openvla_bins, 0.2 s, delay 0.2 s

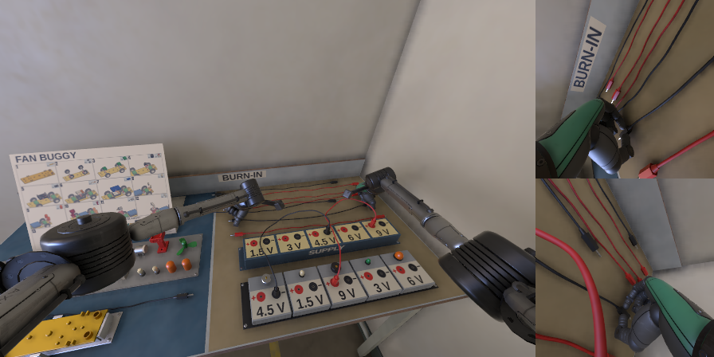R 399 106 764, 42 78 47, -9 -48 87, 3, tips 17 31 106, 19 55 108, 6 43 73, -10 40 65, -22 39 59. L -121 156 696, -40 83 39, 15 48 -86, 2, tips 18 -34 106, 18 -58 108, 6 -43 72, -10 -40 64, -21 -39 57. Base. Head 0 31. Camera 540, 0 -80 -59

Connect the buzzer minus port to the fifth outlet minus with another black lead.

128 128 128 128 128 128 0 128 128 128 128 128 128 128 128 126 128 128 126 128 129 127 128 128 128 128 128 128 0 128 128 128 128 128 128 128 128 127 128 128 127 128 128 127 128 128 128 128 128
